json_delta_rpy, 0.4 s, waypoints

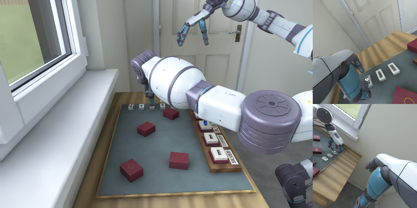R 589 -512 264, 0 0 -100, 100 0 0, 119, tips 21 -14 152, 30 130 154, 6 130 155. L 833 -245 43, -1 -6 -100, -5 100 -6, 17, tips 24 -32 133, 26 -84 135, 8 -54 93. Base. Camera 843 619 452, -4 -90 -44, -100 5 -1

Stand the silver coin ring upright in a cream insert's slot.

{"right": {"position": {"x": 0.0, "y": 0.0, "z": 0.2}, "thumb": {"thumb_x": 0.0, "thumb_y": 0.1, "thumb_z": 0.0}, "index": {"index_x": 0.0, "index_y": -0.1, "index_z": 0.0}}, "left": {"position": {"x": -0.1, "y": -0.9, "z": -15.4}, "rotation": {"roll": 0.0, "pitch": -1.0, "yaw": 0.3}, "thumb": {"thumb_x": 0.0, "thumb_y": -0.9, "thumb_z": 0.0}, "index": {"index_x": 0.0, "index_y": -0.2, "index_z": 0.1}, "middle": {"middle_x": 0.0, "middle_y": 0.0, "middle_z": 0.1}}, "base": {"forward": 0.2, "left": 0.1, "turn_left": 0.0}}
